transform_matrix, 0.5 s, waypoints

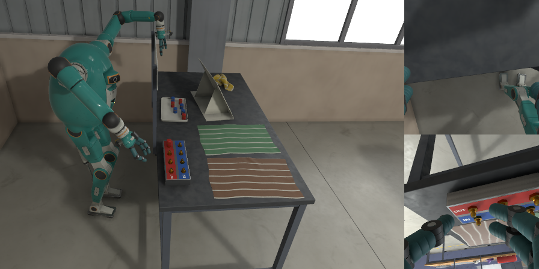R 449 -570 130, 62 3 -79, 2 100 5, 37, tips 0 -28 145, 12 27 146, -12 27 147. L 372 485 266, 13 0 -99, 0 -100 0, 126, tips 0 75 145, 12 -74 147, -12 -74 147. Base. Camera 689 -1720 1060, 1 83 -56, 100 4 9
right matrix: -0.786 0.020 0.618 0.449 0.050 0.998 0.031 -0.570 -0.616 0.055 -0.786 0.130; gripper: 0.037; thumb: 0.000 -0.028 0.145; index: 0.012 0.027 0.146; middle: -0.012 0.027 0.147
left matrix: 0.992 0.005 0.126 0.372 0.005 -1.000 -0.001 0.485 0.126 0.002 -0.992 0.266; gripper: 0.126; thumb: 0.000 0.075 0.145; index: 0.012 -0.074 0.147; middle: -0.012 -0.074 0.147
base: 0.000 0.000 0.000

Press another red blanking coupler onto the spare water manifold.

right matrix: -0.505 0.112 0.856 0.514 0.032 0.993 -0.111 -0.560 -0.862 -0.029 -0.506 0.148
left matrix: 0.992 0.005 0.126 0.373 0.005 -1.000 -0.002 0.485 0.126 0.002 -0.992 0.266
